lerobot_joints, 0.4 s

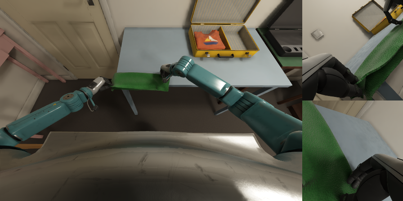R joints 47 26 -59 95 27 -65 35, 522 -82 20, -3 -1 -100, 92 39 -3, 24, tips 16 27 125, 21 66 125, 5 66 125. L joints 6 59 -36 108 -29 -10 79, 467 262 21, 46 -22 -86, -78 36 -51, 0, tips 16 -40 126, 23 -54 127, 4 -48 126. Torso joints 301. Base. Head 1 66. Camera 129 1 553, 41 0 -91, 1 -100 0
{"right_j1.pos": 46.6, "right_j2.pos": 25.7, "right_j3.pos": -58.8, "right_j4.pos": 94.9, "right_j5.pos": 26.8, "right_j6.pos": -65.5, "right_j7.pos": 34.6, "right_grip.pos": 25, "right_thumb_x.pos": 16.2, "right_thumb_y.pos": 27.0, "right_thumb_z.pos": 125.1, "right_index_x.pos": 21.1, "right_index_y.pos": 66.0, "right_index_z.pos": 125.3, "right_middle_x.pos": 4.7, "right_middle_y.pos": 66.2, "right_middle_z.pos": 125.1, "left_j1.pos": 5.7, "left_j2.pos": 58.8, "left_j3.pos": -35.9, "left_j4.pos": 107.9, "left_j5.pos": -29.3, "left_j6.pos": -10.2, "left_j7.pos": 79.1, "left_grip.pos": 0, "left_thumb_x.pos": 15.6, "left_thumb_y.pos": -40.4, "left_thumb_z.pos": 126.1, "left_index_x.pos": 23.0, "left_index_y.pos": -53.5, "left_index_z.pos": 126.6, "left_middle_x.pos": 4.0, "left_middle_y.pos": -48.4, "left_middle_z.pos": 126.2, "t1.pos": 301.4, "forward.pos": 0.0, "left.pos": 0.0, "turn_left.pos": 0.0, "pan.pos": 0.5, "tilt.pos": 66.1}

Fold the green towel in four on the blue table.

{"right_j1.pos": 47.1, "right_j2.pos": 26.4, "right_j3.pos": -58.3, "right_j4.pos": 92.8, "right_j5.pos": 28.5, "right_j6.pos": -63.8, "right_j7.pos": 32.6, "right_grip.pos": 26, "right_thumb_x.pos": 15.4, "right_thumb_y.pos": 27.2, "right_thumb_z.pos": 124.1, "right_index_x.pos": 21.0, "right_index_y.pos": 66.6, "right_index_z.pos": 125.1, "right_middle_x.pos": 4.5, "right_middle_y.pos": 67.4, "right_middle_z.pos": 125.7, "left_j1.pos": 8.6, "left_j2.pos": 58.4, "left_j3.pos": -39.2, "left_j4.pos": 108.4, "left_j5.pos": -28.7, "left_j6.pos": -12.3, "left_j7.pos": 79.0, "left_grip.pos": 0, "left_thumb_x.pos": 16.1, "left_thumb_y.pos": -60.2, "left_thumb_z.pos": 119.2, "left_index_x.pos": 20.3, "left_index_y.pos": -39.6, "left_index_z.pos": 121.3, "left_middle_x.pos": 4.6, "left_middle_y.pos": -42.5, "left_middle_z.pos": 123.2, "t1.pos": 301.3, "forward.pos": 0.0, "left.pos": 0.0, "turn_left.pos": 0.0, "pan.pos": 0.5, "tilt.pos": 66.1}
